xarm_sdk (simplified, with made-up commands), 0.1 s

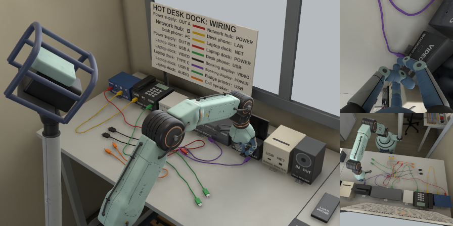R 610 -79 60, 14 -1 -99, 99 -9 14, 17, tips 0 28 102, 9 5 147, -10 6 147. Base. Camera -501 -759 1179, 59 56 -58, 65 -76 -7
arm.set_servo_cartesian([609.6, -79.3, 59.7, 171.8, 0.1, 84.7])
arm.set_gripper_position(103)
arm.move_thumb(0.0, 28.4, 102.3)
arm.move_index(8.6, 4.9, 146.6)
arm.move_middle(-9.9, 5.8, 146.7)
base.move(0.0, 0.0, 0.0)

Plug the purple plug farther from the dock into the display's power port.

arm.set_servo_cartesian([609.3, -79.3, 60.0, 171.7, 0.1, 84.7])
arm.set_gripper_position(150)
arm.move_thumb(0.0, 28.4, 101.7)
arm.move_index(14.6, 8.9, 146.6)
arm.move_middle(-15.9, 9.3, 146.7)
base.move(0.0, 0.1, 0.0)
